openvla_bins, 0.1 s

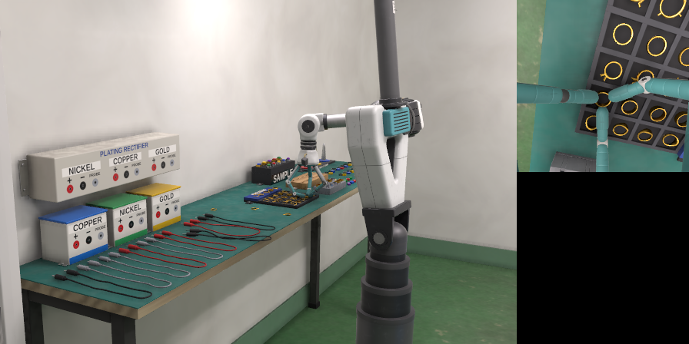R 181 114 2253, -1 98 19, -73 -14 67, 15, tips 0 -13 166, 13 7 168, -13 7 167. Base. Camera 542, 0 -98 -19

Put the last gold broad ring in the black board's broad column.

128 128 128 128 128 128 27 128 128 128 128 128 128 128 128 128 128 128 128
